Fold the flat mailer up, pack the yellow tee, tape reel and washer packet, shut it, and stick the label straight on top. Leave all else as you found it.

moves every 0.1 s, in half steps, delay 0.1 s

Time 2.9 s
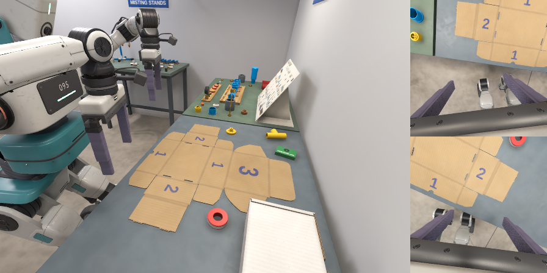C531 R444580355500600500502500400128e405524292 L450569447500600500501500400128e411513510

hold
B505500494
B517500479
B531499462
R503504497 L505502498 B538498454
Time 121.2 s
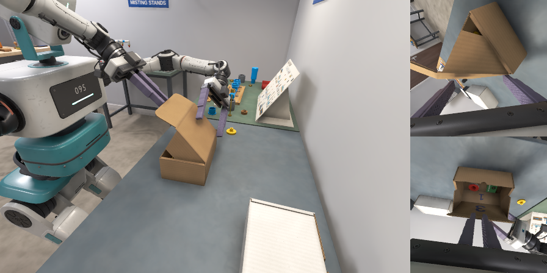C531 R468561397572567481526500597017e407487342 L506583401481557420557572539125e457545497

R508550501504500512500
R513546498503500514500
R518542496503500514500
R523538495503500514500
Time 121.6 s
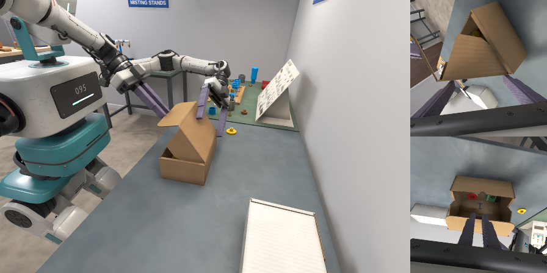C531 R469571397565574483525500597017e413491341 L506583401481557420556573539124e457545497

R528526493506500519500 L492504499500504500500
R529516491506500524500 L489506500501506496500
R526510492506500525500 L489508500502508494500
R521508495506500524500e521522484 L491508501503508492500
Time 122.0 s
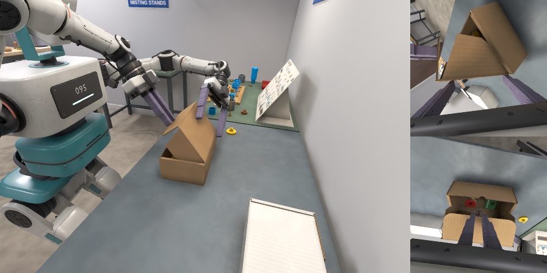C531 R474576396552584487525500597018e420497336 L505583401481557420558572538124e456545497

R511508498505500517500e514514490 L491508501501510490500
R503506497504500512500 L489508502501510490500
R503504499502502507500 L491508501503506492500
L496506501503504497500
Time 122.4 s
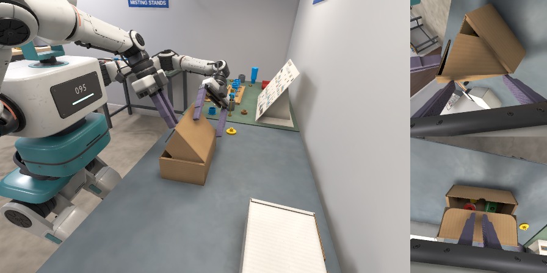C531 R476578395541591490525500597018e423500334 L504583401481559422564568535124e456545498

hold
hold
R496516501 L490512503505510487500
R486534503 L483516505511518476500
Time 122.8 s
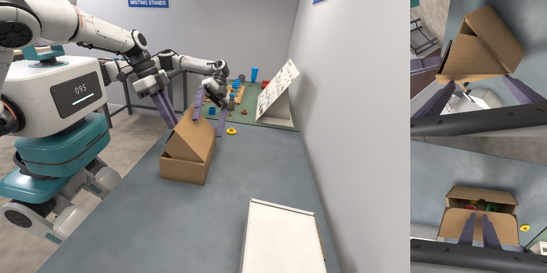C531 R475579396540591489525500597018e423500334 L504584401481560422565567535124e456544498

R486534503 L484516503513518475500
R489526500 L489516502514516479500e498474493
R491518501 L491514501514514484500e500476489
R493512502 L492512499516512485500
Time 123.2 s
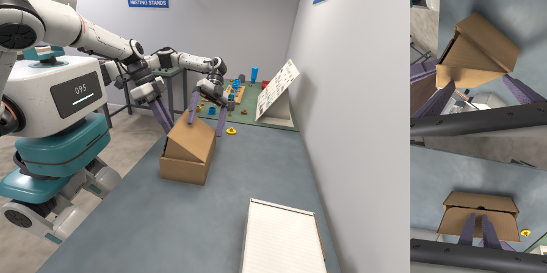C531 R472585396541591489525500597018e424501335 L501587402482569430579552532124e456540497

R492506504 L491514501520512486500
R487502500 L493514502522512485500
R470492483 L494516500527512484500
R456482463 L494516500529510485500
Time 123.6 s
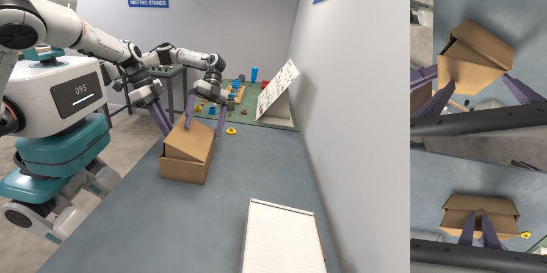C531 R470586396541591489526500597018e422500334 L499589402485580443587539531124e456535492

R458480447 L494516498535510485500
R470482436 L494518498540510484500
R480484431 L497518497541506485500
R483486430e462500433 L499516497541504487500
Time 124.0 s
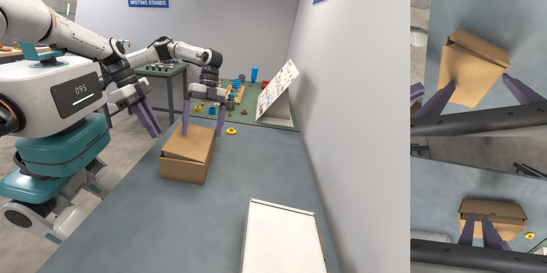C531 R462582384541590490525500597018e415498320 L498592402491594467592520532124e457527480

R483486430e458504434 L499512497536502489500
R485488435e461510437 L499510497529500491500
R491492459e476508461 L501506498517498493500
hold
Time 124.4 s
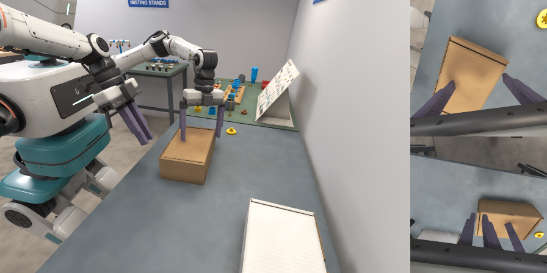C531 R458579370541591490525499597018e407499307 L498594402497600491594505534124e457522468

L504492499
L504478499
L505458498
L503448497
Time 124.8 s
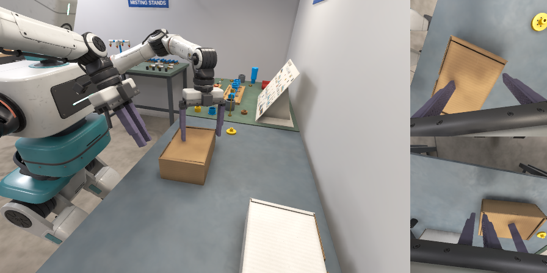C531 R458579369541591489526500597018e407499307 L499591402498600493594504535124e456521468

L503464499
L500486500
hold
hold
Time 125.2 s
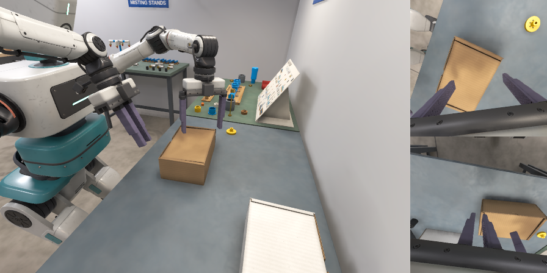C531 R458579369541591489526500597018e407499307 L499585401498600492594504535124e455519467

R514502454488488498500 L508494524499532497460
R527504408476478496503 L517486548498564495460e500502534
R530506392474474497500 L518480555498574495460
R531506394472474496500e466532441 L516480550498568495460
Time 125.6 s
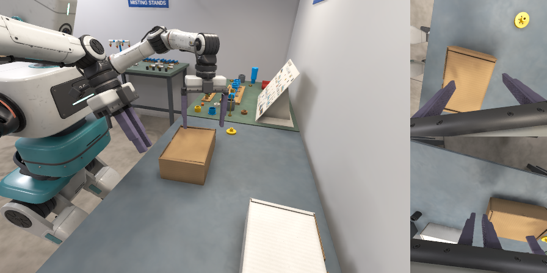C531 R462580356544588484515510598018e403504298 L501583408498600492600502505101e455520473

R532506393472474494500e462534446 L511490534499542497460
R532504393472474494500e458538445 L504498512500514500460
R530504392472474494500e456550444 L500500500502502501460
R531504394470474496500e461568442 L501500498503500499460
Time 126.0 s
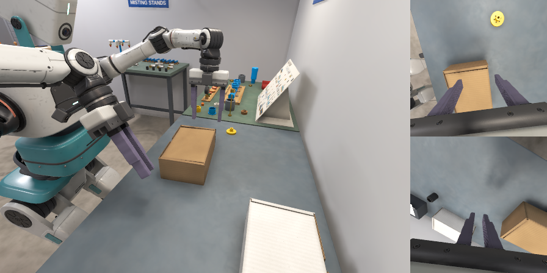C531 R469581333551583476496530595021e393514285 L503580414498600491598500479084e455520476

R531504394470474496500e458574445
R532504393470474494504e452580449
R531504394472474494500e449586454 L500500500500500500460
R532504393472476494500e445584463 L500502500499500502460
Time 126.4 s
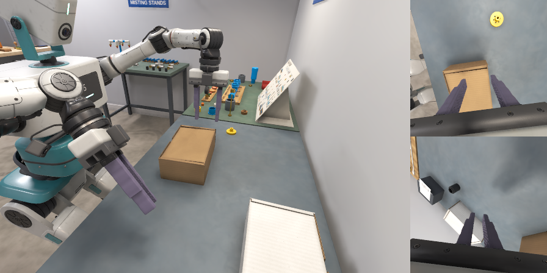C531 R476582310559575470479550584021e383532273 L503580413498600492598500479042e455520476

R532500393470476494500e443568475 L500500500499500502466
R531498394470474496503e445560482
R531498394472474496500
R531500394472474494500
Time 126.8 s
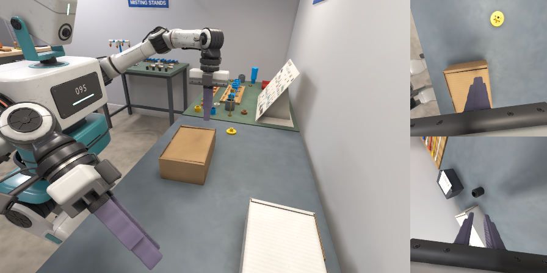C531 R483582286568566468466567566026e371546269 L503580413498600491598501479000e455520475

R531500394470474494500 L500502500
R531500394470474496500
R531502394472474496500
R531502396472472494503
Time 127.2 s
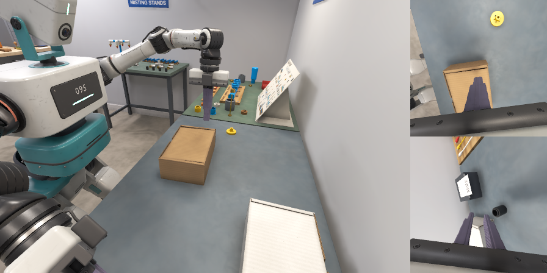C531 R490582262576557469458580543026e365552269 L503581413498600491598500479000e455520475

R530510398474472495500
R530520405474476495500
R523544430480484495500
R514564460489490496500
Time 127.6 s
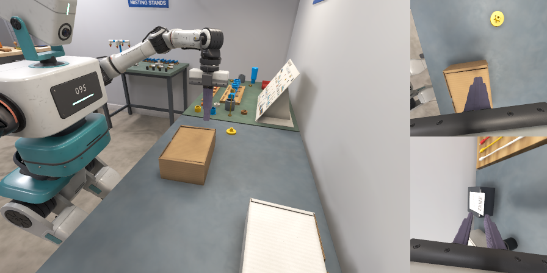C531 R496586240583549474455587518029e365553269 L503581413498600491598500479000e455520475

R505546485
R501516496
R501500503500500500500
R501500503
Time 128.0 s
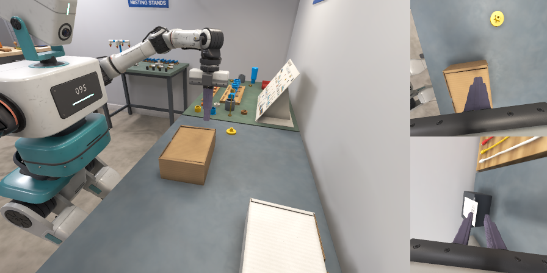C531 R497594237585547475455588514029e366553269 L503581413498600491598500479000e455520475

R506502500
R528502493
R552502487
R549498488e554486502
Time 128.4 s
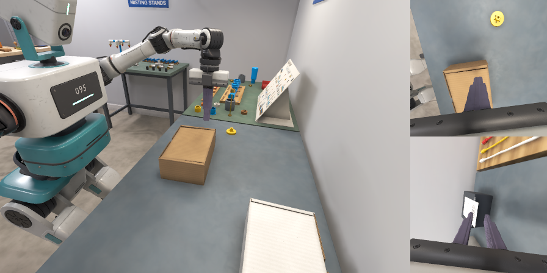C531 R501594236585547475455588514029e373550269 L503581413498600492598500479000e455520475

R531494490e533496503
R513494494
hold
hold
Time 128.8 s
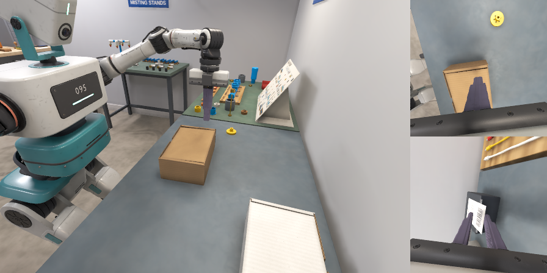C531 R507593234585547475455588514029e378550269 L503581413498600492598501479000e455520475

R500500500500500500470
hold
hold
hold
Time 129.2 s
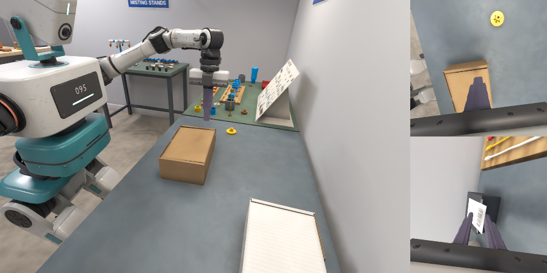C531 R507593234585547475455588514009e378550269 L503581413498600492598501479000e455520475

hold
hold
hold
R497506501501500503500
hold
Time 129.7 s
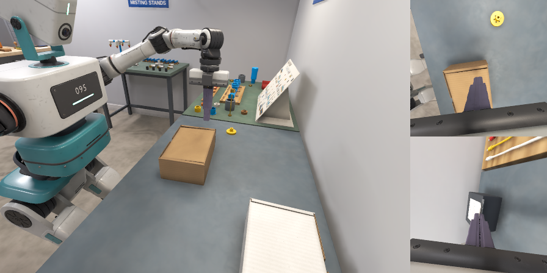C531 R507593234585546475456589513000e378550269 L503581413498600491598501479000e455520475

hold
R500486500
R500464500
R500438500
R497428501
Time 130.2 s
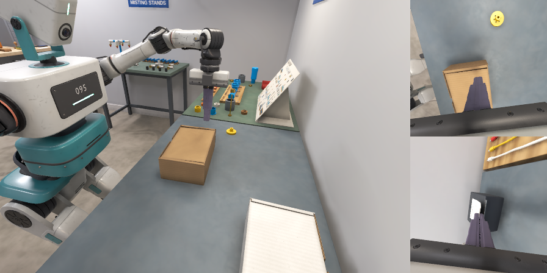C531 R507588234585547475455588513000e378549269 L503581413498600492598501479000e455520475

R494416504
R490414516
R489442549
R487476584
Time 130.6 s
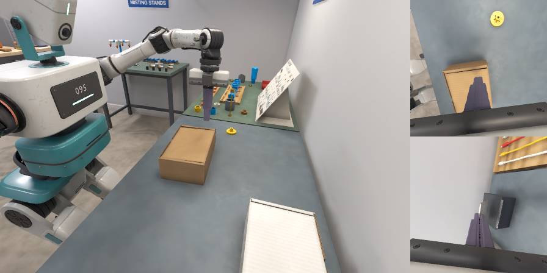C531 R506570237585547475455588513000e375547269 L503581413498600492598501479000e455520475

R485494601500498500500 L500500500
R484496603
R486498603
R486500603500498500500
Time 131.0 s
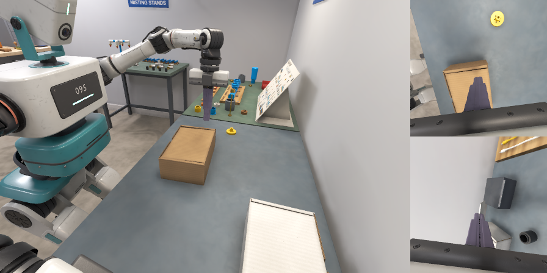C531 R502568259585547475455588513000e371549269 L503581413498600492598501479000e455520475

R486502605
R486502605500496500500e512488502
R486500603e518476504
R486500603502498501500e528474506
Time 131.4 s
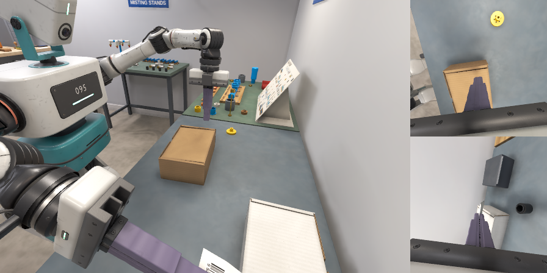C531 R499568282585547477455588512000e374546269 L503580413498600492598501479000e455520475

R486500603
R486502603
R484502603500498500500
R486500603500496500500
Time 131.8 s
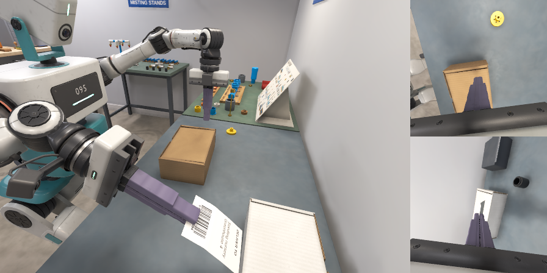C531 R496568305585547477455588512000e383540271 L503581413498600492598501479000e455521475

R486500603
R484502603e573454535
R486500605e580450544
R486500605500498500500e582452555
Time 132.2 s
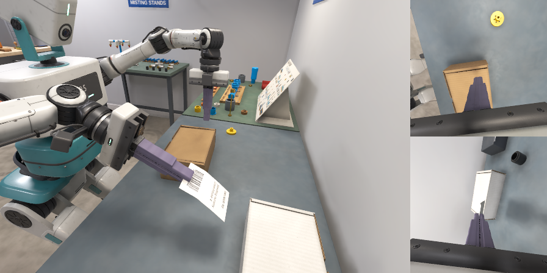C531 R492568328586547478455588511000e399531279 L503580413498600492598501479000e455520475

R486502603e581456563
R484500603499498502500e579460571
R484500603e575462580
R484502603502498501500e568466588
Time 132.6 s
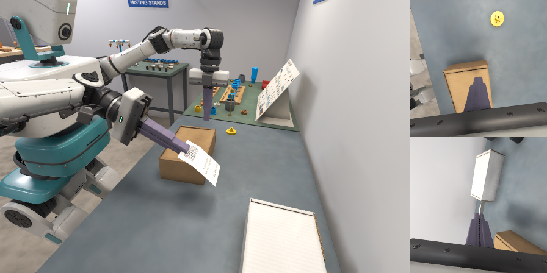C531 R489568351586547479454588510000e417521295 L503581413498600492598501479000e455520475

R486502603502496501500
R486504603
R487512602500498500500
R487520602
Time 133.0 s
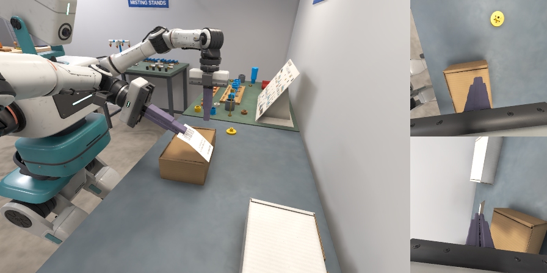C531 R486569373586547481454588510000e430517317 L503581413498600492598501479000e455520475

R487526602500498500500
R488524593e522494604
R492514557e506488566
R498504518e499492521
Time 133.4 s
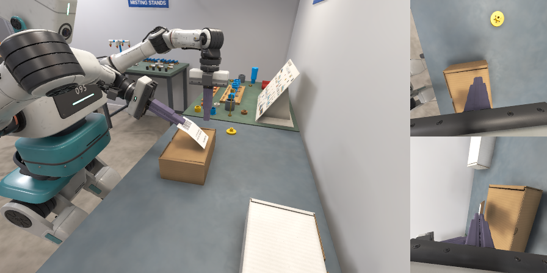C531 R483574394586547481454588510000e436516338 L503581414498600492598501479000e455520475

hold
hold
R500512500
R500524500 L499500497
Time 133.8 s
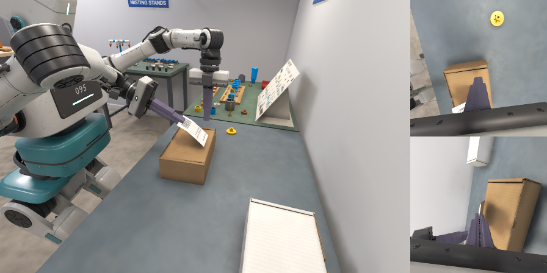C531 R483574395586547481454588510000e436517338 L503581413498600492598501479000e455520475

R493532502 L495508479
R486534503 L491514459
R484536503e503502522 L490516450
R487538502e497492526 L490518450
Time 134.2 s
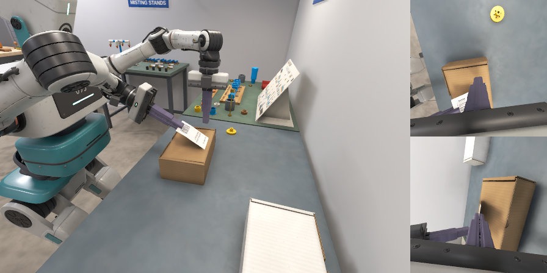C531 R481581395586547482454588510000e438519341 L502582407498600492598501479000e456521470

R489532502e500496523 L490518450
R490528503 L490516450
R493524502 L488516449
R497522501 L489516454
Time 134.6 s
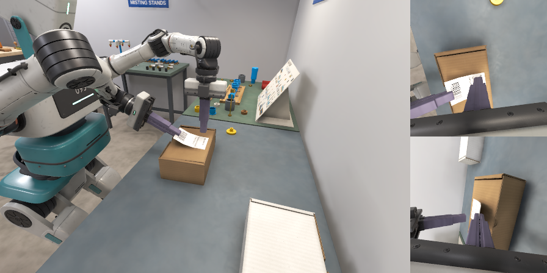C531 R479588396586547482454588510000e438520346 L499586396497600492598501479000e457523462

R498512499 L493510472
L499502491499498497500
R500500500
L502500501500500500500
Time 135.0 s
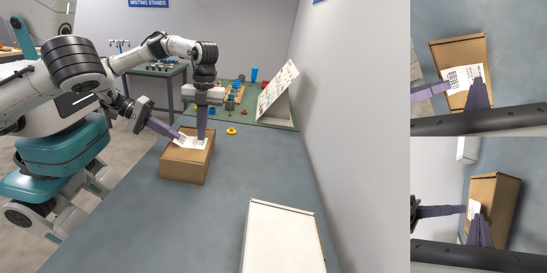C531 R479590396586547481454588510000e439520346 L498588391498600491598500480000e457523459

L500500500
hold
L500502500
L502516501
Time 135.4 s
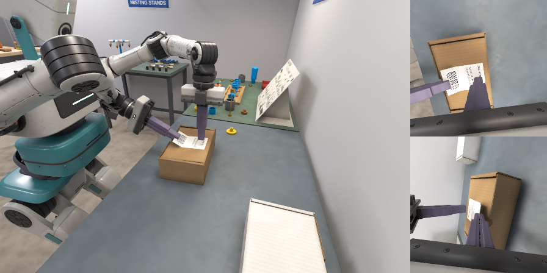C531 R479590396586547481454588510000e439520346 L498588391498600492598500479000e457523459

R500500500500500500513 L500530500
R500498500 L499532502
R500496500 L500524500
R500496500 L500514500
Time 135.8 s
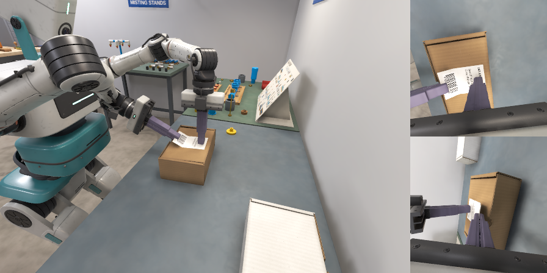C531 R479590396586547481454588510000e439520346 L498593391498600491598500479000e458525460

R496498501
R475488506e490482511
R456474503e477460517 L502512501
R462468469501500509500e470450464 L502500501
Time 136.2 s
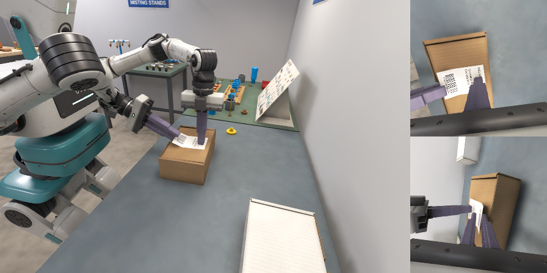C531 R475588396586547482454588510013e436516348 L498593391499600491598500479000e458526460

R476466430504500518507 L495488502
R488466409505500521500 L464486506
R493468406505500523517 L436494511e488470545
R497468408505500523500 L454514511
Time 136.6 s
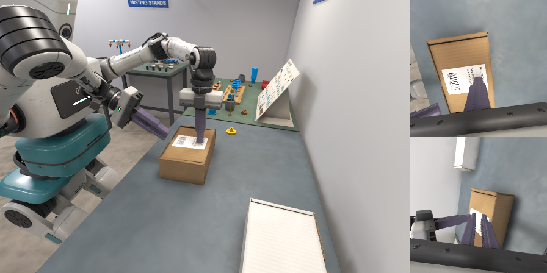C531 R470580381580558484443581512013e427510321 L493591392498600492598500479000e457522465

R499470408505502523522 L483526505
R501472407505502523500 L498520499
R501470407505500523509 L500512500
R502472405505500523500 L500500500
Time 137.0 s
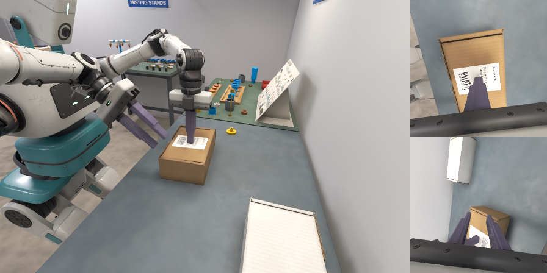C531 R470574361568572486430570515049e411516294 L489593393499600491598499480000e457522466

R501474413503502520500e433526438 L494488500
R500482447500502513500 L464486506
R498492482499500504500 L438494514
L455514514
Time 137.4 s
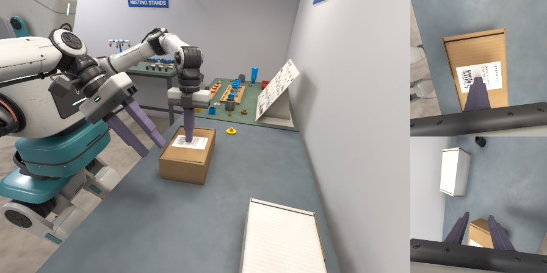C531 R470569346559580488422560517049e402520285 L484591394498600492598500479000e455519470

L486526503
L498522499
hold
hold
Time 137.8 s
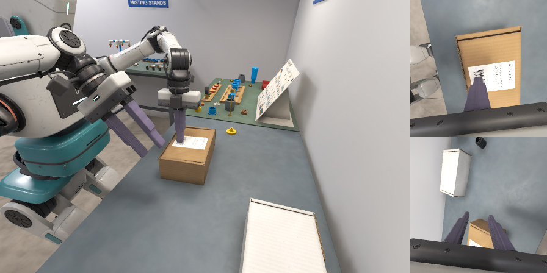C531 R470569346559580488422560516049e402520285 L480593396499600491598499480000e455519472

hold
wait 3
R504502499
hold
hold
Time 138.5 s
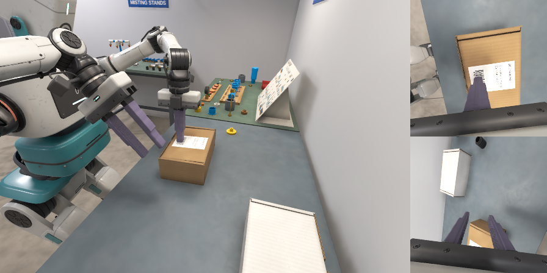C531 R470569346559580488422560516049e402520285 L480593396499600492598499480000e455519471

R500500500
L501494503
L501458509
L506436532498500499514
L509444565e480478555
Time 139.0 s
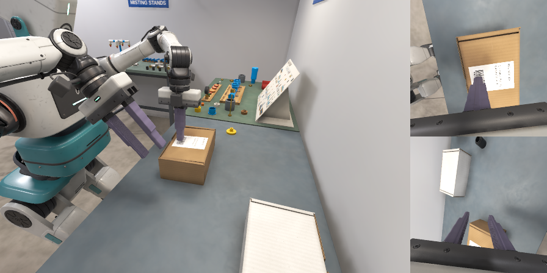C531 R470569346559580488422560516049e402520285 L480588397498600492598500479000e454517475

L511462587499500502526e478486568
L512468591
L512468591502500501538
L512468591
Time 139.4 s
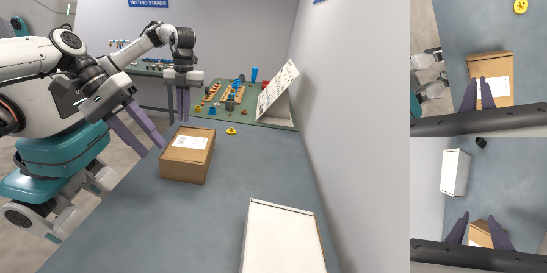C531 R470569346559580488422560516049e402520285 L482579416498600491598500480031e448515490

L512468591500500500512
L512468591
L509476571502500501500e478500539
L505490534
